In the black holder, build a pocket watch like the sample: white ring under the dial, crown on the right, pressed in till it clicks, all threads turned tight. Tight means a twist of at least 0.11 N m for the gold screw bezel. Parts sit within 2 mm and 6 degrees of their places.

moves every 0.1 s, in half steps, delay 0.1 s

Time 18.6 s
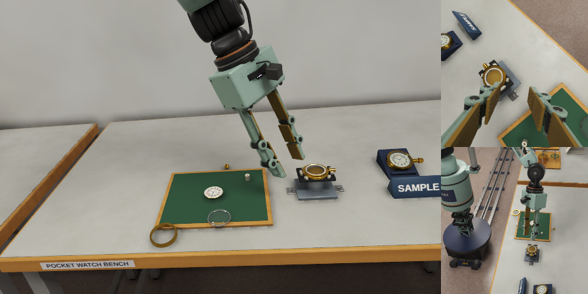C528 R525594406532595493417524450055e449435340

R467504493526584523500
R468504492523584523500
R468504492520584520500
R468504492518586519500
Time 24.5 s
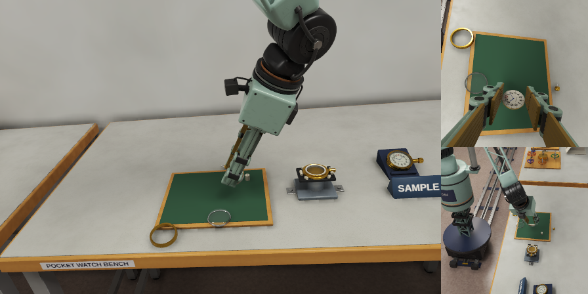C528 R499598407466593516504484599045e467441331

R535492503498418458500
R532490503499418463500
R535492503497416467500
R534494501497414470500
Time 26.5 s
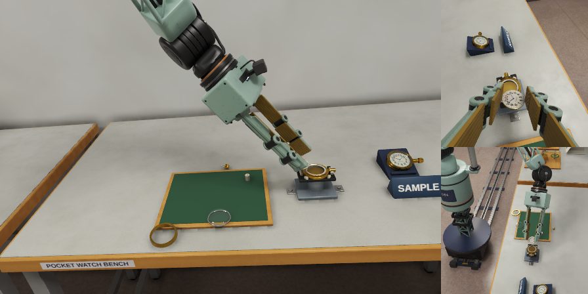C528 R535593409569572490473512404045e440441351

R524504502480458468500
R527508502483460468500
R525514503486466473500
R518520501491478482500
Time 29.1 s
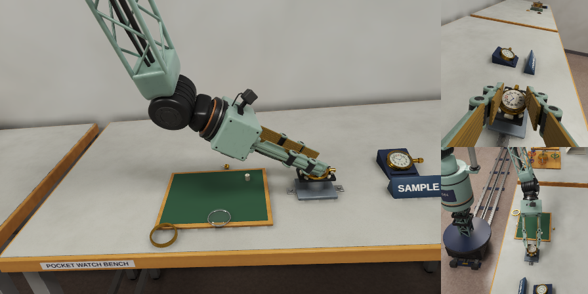C528 R542599410585553507508500400045e444450356

hold
hold
hold
R495492504
R487480510
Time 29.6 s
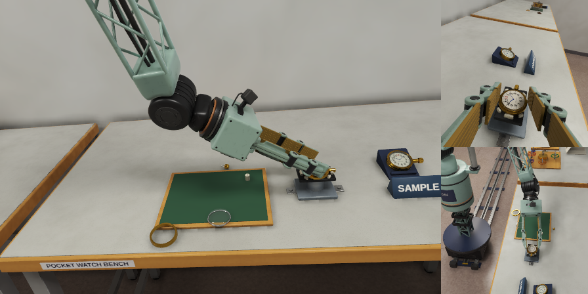C528 R542599410585553507508500400055e443449356

R473476518499504508496
R456482529499510521500
R447492539499516528494
R445498540499516531500
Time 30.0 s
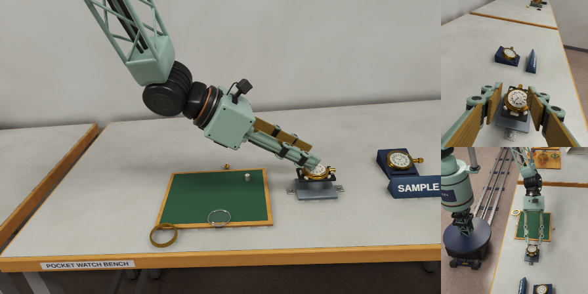C528 R535595414580560503504500400048e438444356

R450504536499516531495
R452504532500516533500
R450508536500516533496
R450510536499516534500
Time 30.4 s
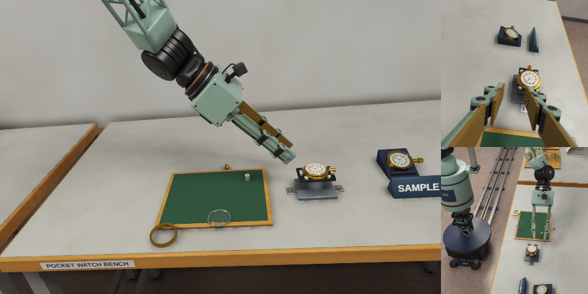C528 R525596422565575494492500400039e435444357

R448512538500516536496
R447512536500516536500
R447512536500516536496
R447516536501516537500
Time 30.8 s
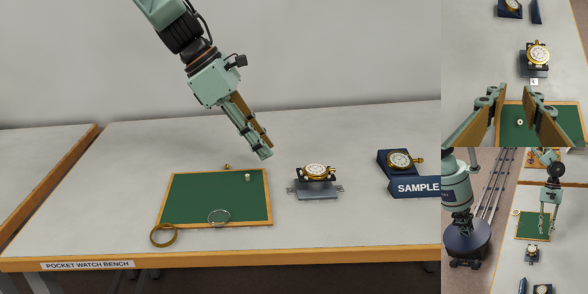C528 R514597430545588487480496402031e436448360

R447518536501518537495
R449520535501518537500
R449524535500518536497
R453526531500516533500
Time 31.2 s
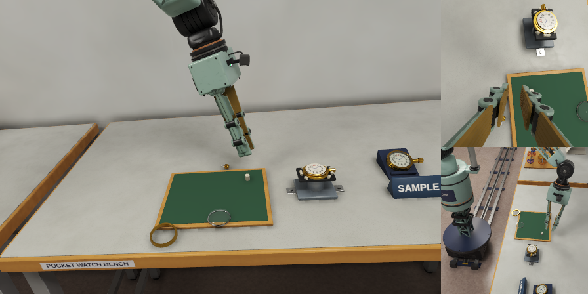C528 R502601438521596483470490405022e441458364

R460526526501512527500
R471530518502508519500
R483526508
R493516501501502504500
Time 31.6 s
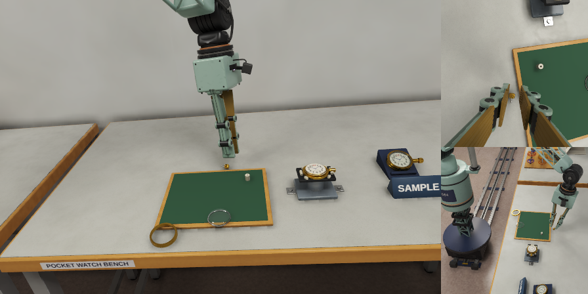C528 R495606443504598482465485408022e444466367

R497508500
hold
hold
hold
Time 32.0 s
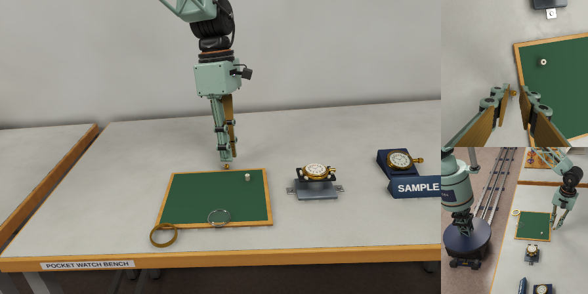C528 R494608443503598482465484408022e444466367

R502508499
R500520497
R500526497500498500500
R500524497
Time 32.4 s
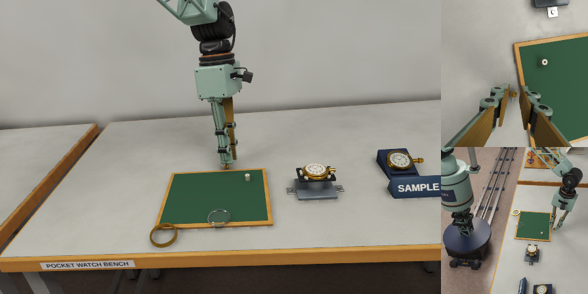C528 R494611443503598482465484408022e445468368

R500518497
R502514499
hold
R500502500
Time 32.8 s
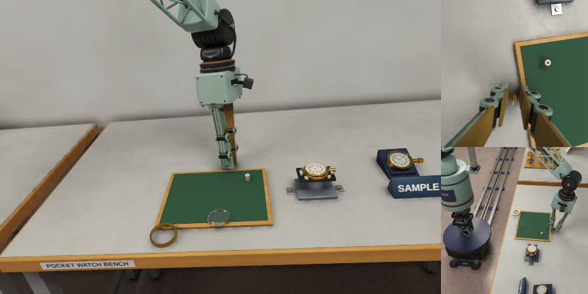C528 R494614443503598482465484407022e445469368

R500500500500500500478
hold
R500500500
hold
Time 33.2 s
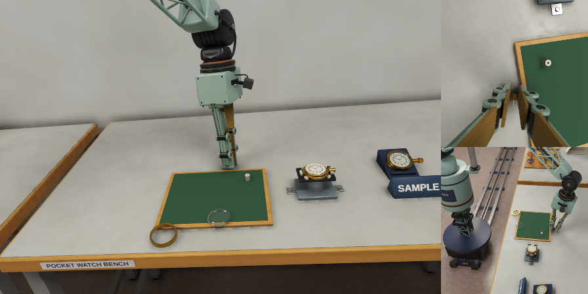C528 R494613443503598482465484407012e445469368

hold
hold
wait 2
R500482500
R506462498
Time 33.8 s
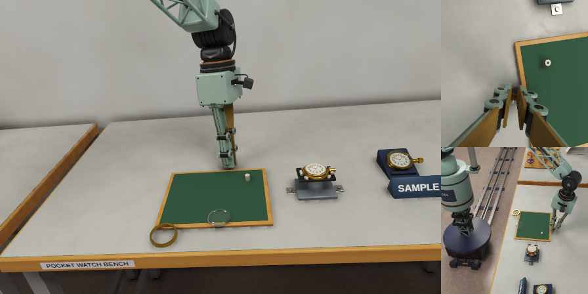C528 R494613443503598482465484407011e445469368

R529442485503496500500
R559440472504494502500
R582448459505492504500
R594460455505488504500
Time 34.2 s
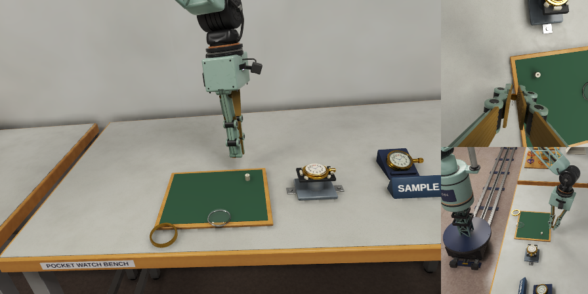C528 R505601438503599485469487406011e449461361

R598472454506486501500
R600478453506486498500
R602484452506488498500
R602486452506488498500
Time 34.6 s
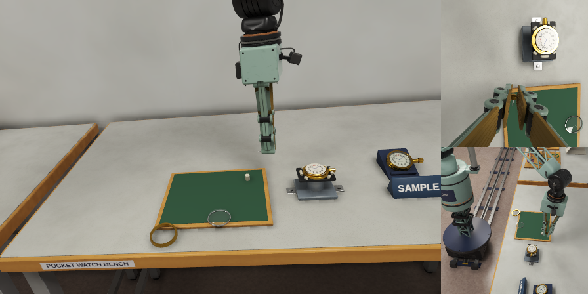C528 R525596428503599490479491403011e460458352

R603490453509486498500
R603494453509486498500
R603500453509486498500
R600506453506488498500
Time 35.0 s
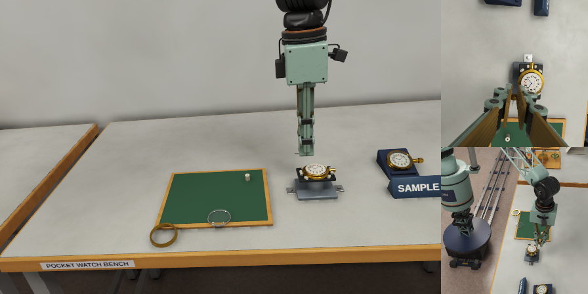C528 R546595418503600496489496401011e472458343

R593514456506490498500
R579522462506490498500
R553528474
R526528488
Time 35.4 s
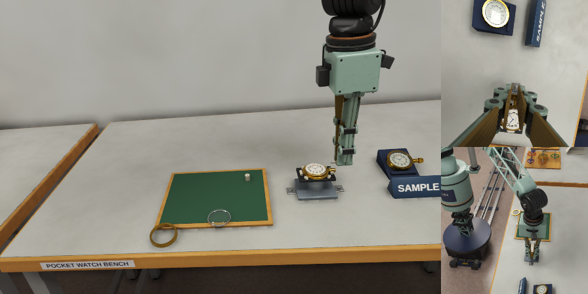C528 R563599409503600500495500400011e482464337

R509518498
R502510499
hold
hold
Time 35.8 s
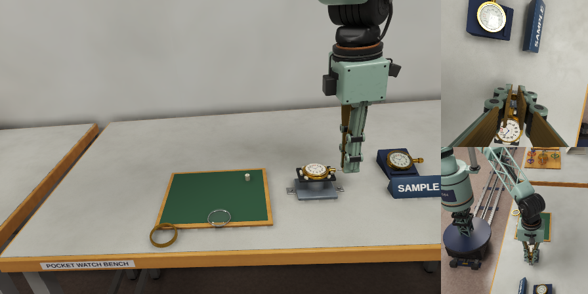C528 R564601409504600500495500400011e483465337

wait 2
R498500501
hold
R496500501
R493500501
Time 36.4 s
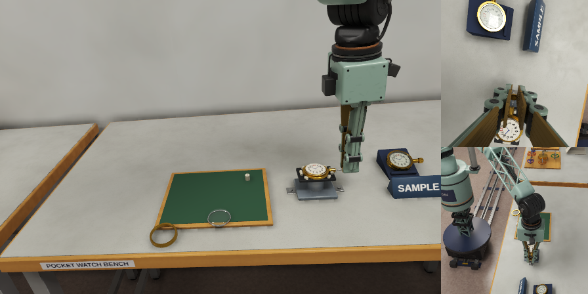C528 R563601409504600500495500400011e482464337

R491500502
R488500501
R488500501
R487498500
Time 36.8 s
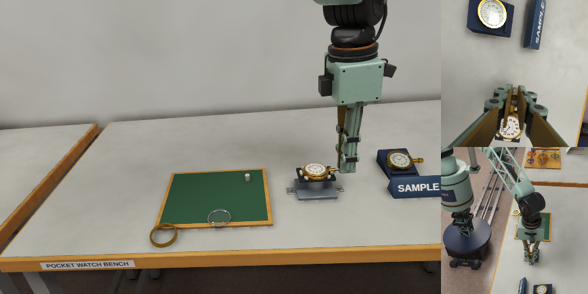C528 R561601409505600500495500400011e481463337

R488498501
R490498500
R493500501
R493504501
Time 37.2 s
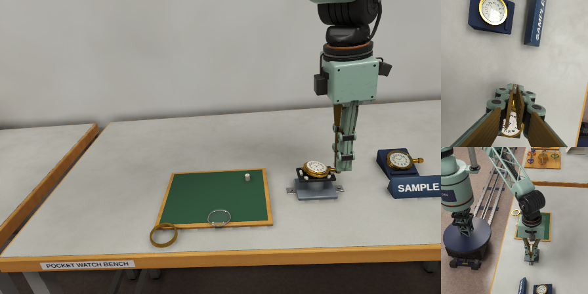C528 R559600409505600500495500400000e480461337

hold
hold
hold
R500508500
R502508499
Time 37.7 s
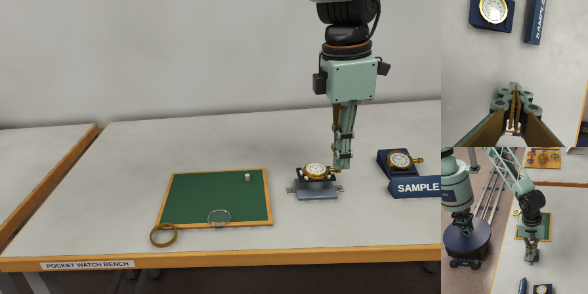C528 R559600410505600500495500400000e480461337

R504508499
hold
R504506499
hold
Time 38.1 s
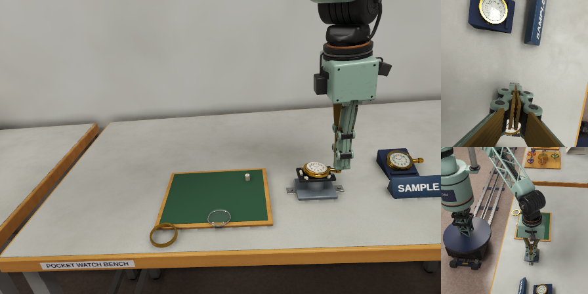C528 R559601410504600500495500400000e480462337

hold
hold
R500504500
R500502500
hold
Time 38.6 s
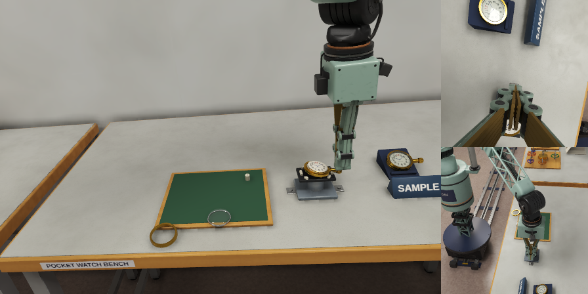C528 R560601409504600500495500400000e480462337

R500500500
R500498500
R498498501
R498498501
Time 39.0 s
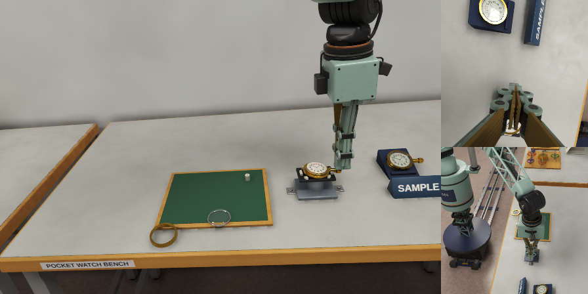C528 R559600410504600500495500400000e480461337

R500498500
R499496498
hold
hold
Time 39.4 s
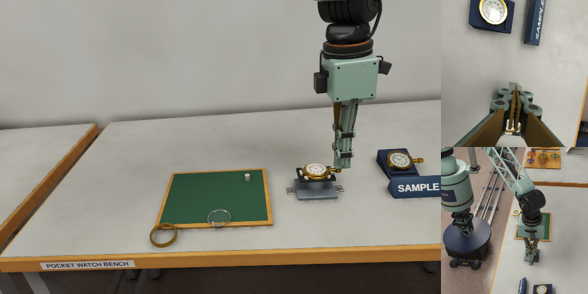C528 R559600409504600500495500400000e480461337

hold
R500496500500500500524
R502494499
R503494500
hold
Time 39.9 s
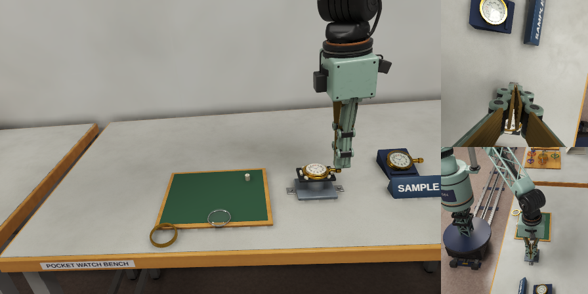C528 R559599409505600500495500400014e480460337

hold
hold
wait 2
R502506499
R503512500
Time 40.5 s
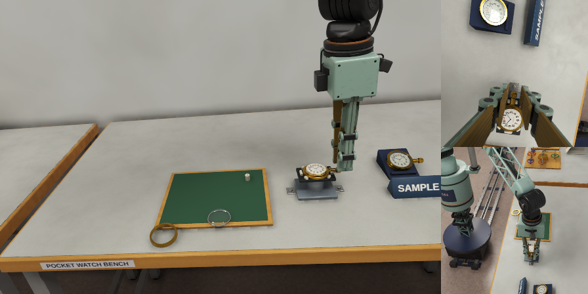C528 R559599409504600500495500400024e480461337

R503516500
R501514502
R500508500
R500506500
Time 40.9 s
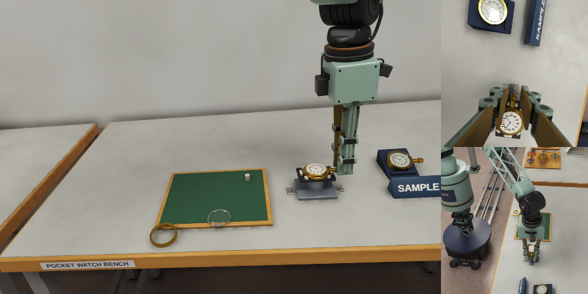C528 R560602410504600500495500400024e481463337

hold
hold
R500500500500500500476
hold
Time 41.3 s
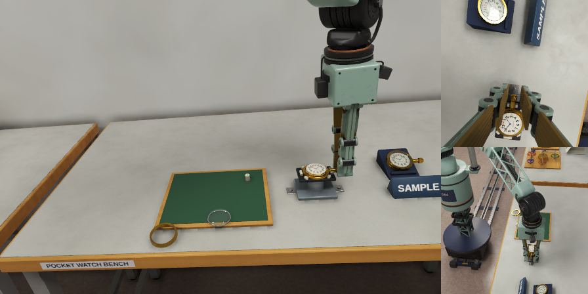C528 R560602409504600500495500400024e481463337

hold
hold
hold
hold
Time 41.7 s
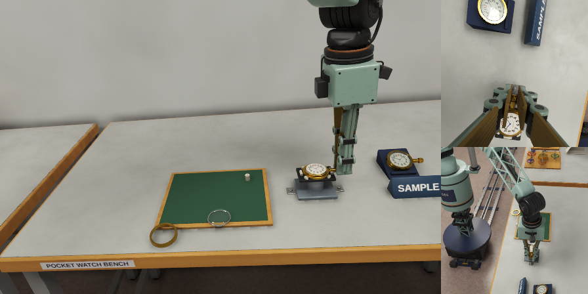C528 R560602409504600500495500400012e481463337

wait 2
R497498500
R494498499
R493498501
R493500501
hold
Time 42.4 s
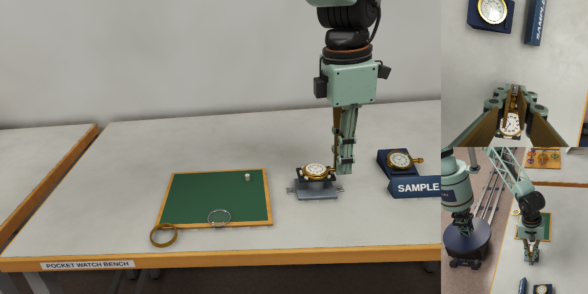C528 R560602409505600500495500400012e480462337

hold
R497500500
R502500499
R503500500
R504500499
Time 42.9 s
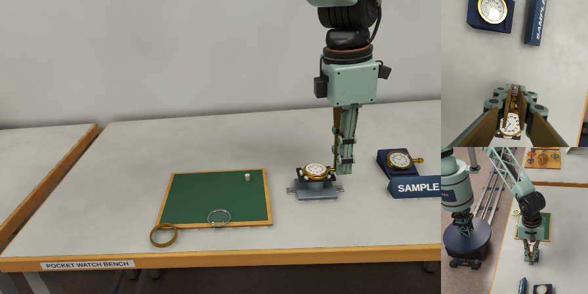C528 R560602410504600500495500400012e481463338

hold
hold
hold
R500500500
R498500501500500500510
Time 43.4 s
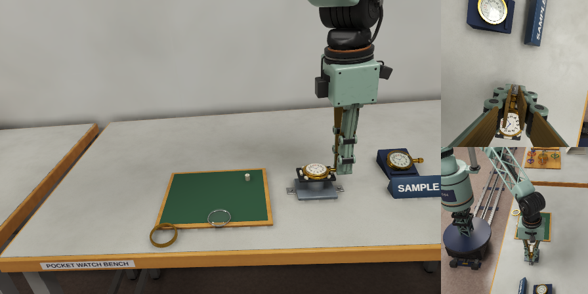C528 R560602409504600500495500400012e481463337

hold
hold
hold
R499498498
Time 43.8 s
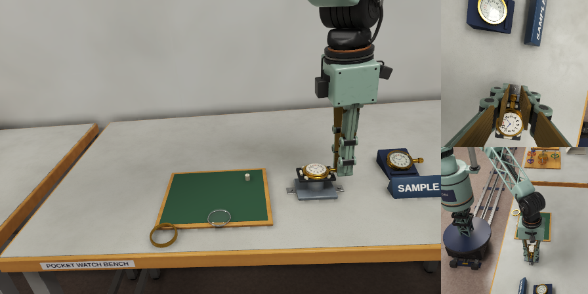C528 R560602410504600500495500400022e481463337

R493484498
R484470495500500497504
R456466489501498492500
R427474478502494483507
